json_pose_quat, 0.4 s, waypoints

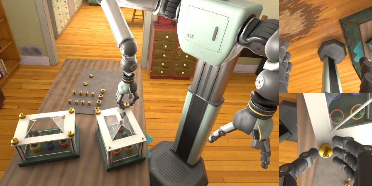R 430 -152 169, 2 -1 -100, 89 -46 2, 27, tips 0 -23 145, 23 21 147, 0 21 147, -23 20 146. L 448 383 377, -1 0 -100, 40 -92 0, 126, tips 0 76 145, 23 -74 147, 0 -74 147, -23 -74 147. Base. Camera 931 440 847, -56 -56 -61, -74 67 6
{"right": {"position": [0.430, -0.152, 0.169], "rotation": [0.007, 0.855, 0.519, 0.005], "gripper": 0.027, "thumb": [0.000, -0.023, 0.145], "index": [0.023, 0.021, 0.147], "middle": [0.000, 0.021, 0.147], "ring": [-0.023, 0.020, 0.146]}, "left": {"position": [0.448, 0.383, 0.377], "rotation": [0.001, -0.979, -0.206, 0.003], "gripper": 0.126, "thumb": [0.000, 0.076, 0.145], "index": [0.023, -0.074, 0.147], "middle": [0.000, -0.074, 0.147], "ring": [-0.023, -0.074, 0.147]}, "base": [0.000, 0.000, 0.000]}

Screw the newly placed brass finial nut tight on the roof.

{"right": {"position": [0.430, -0.150, 0.169], "rotation": [0.008, 0.949, 0.315, 0.002], "gripper": 0.008, "thumb": [0.000, -0.017, 0.143], "index": [0.023, 0.018, 0.147], "middle": [0.000, 0.017, 0.145], "ring": [-0.023, 0.016, 0.145]}}
